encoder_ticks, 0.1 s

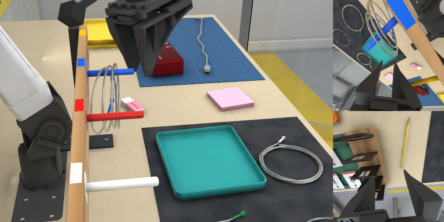R joints 2 25 75 80 92 -1, 397 -297 117, 0 -4 -100, -6 100 -4, 75. L joints -13 -27 111 83 86 23, 217 306 178, 23 -2 -97, -57 80 -16, 30. Camera 165 -247 421, 14 86 -50, 99 -16 1
2068,2327,2903,2962,3096,2032,75,1897,1746,3308,2992,3022,2315,30

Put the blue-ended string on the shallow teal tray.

2068,2327,2903,2962,3096,2032,75,1871,1700,3326,3008,3017,2343,30
